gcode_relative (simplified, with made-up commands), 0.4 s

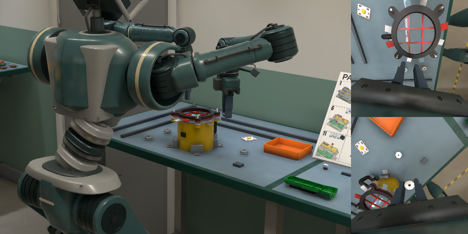R 394 -196 154, 0 0 -100, -64 -77 0, 24. L 444 22 160, 0 1 -100, -96 29 0, 22. Base. Camera -1089 -1207 659, 74 61 -28, 64 -77 1

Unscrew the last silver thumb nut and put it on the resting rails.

T1 G91 G1 X2.9 Y-10.1 Z-13.6 A0.3 B0.1 C-33.6 S14.6
